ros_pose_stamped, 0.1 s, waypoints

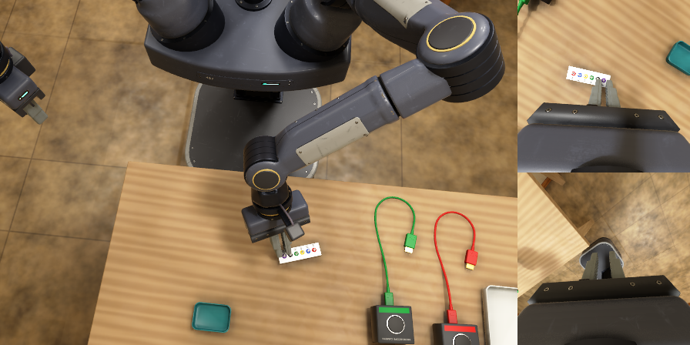R 400 -320 1033, 0 0 -100, -51 -86 0, 20. L 547 116 832, 42 20 -88, 43 -90 0, 8. Camera 709 87 1672, -35 -4 -94, -10 99 0
right_pose: {position: {x: 0.4005, y: -0.3201, z: 1.0328}, orientation: {x: -0.964, y: 0.265, z: -0.001, w: 0.000}}
right_gripper: {position: 0.0204}
left_pose: {position: {x: 0.5470, y: 0.1157, z: 0.8316}, orientation: {x: -0.946, y: -0.215, z: -0.235, w: 0.053}}
left_gripper: {position: 0.0076}

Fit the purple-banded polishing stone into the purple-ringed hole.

right_pose: {position: {x: 0.4007, y: -0.3208, z: 1.0324}, orientation: {x: -0.964, y: 0.265, z: -0.002, w: -0.001}}
left_pose: {position: {x: 0.5469, y: 0.1156, z: 0.8316}, orientation: {x: -0.947, y: -0.214, z: -0.232, w: 0.056}}
left_gripper: {position: 0.0087}
